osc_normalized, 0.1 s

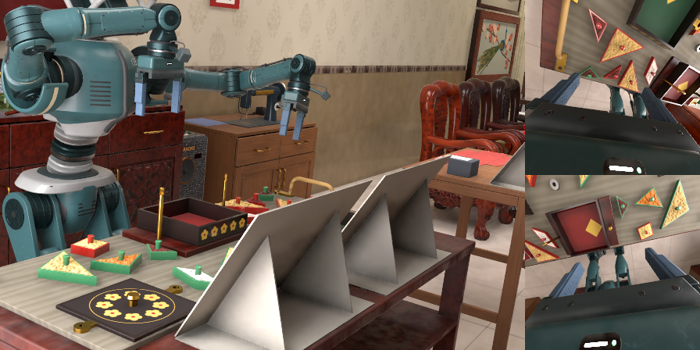R 395 -132 1180, 0 0 -100, 0 -100 0, 110. L 412 442 1076, 3 -22 -97, 18 -96 23, 110. Base. Camera 1483 -1350 1406, -53 82 -22, 83 56 9

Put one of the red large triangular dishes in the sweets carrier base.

[0.000, 0.000, 0.000, 0.000, 0.000, 0.000, -1.00, 0.055, -0.061, -0.016, 0.036, 0.001, -0.066, -1.00, 0.000, 0.000, 0.000]
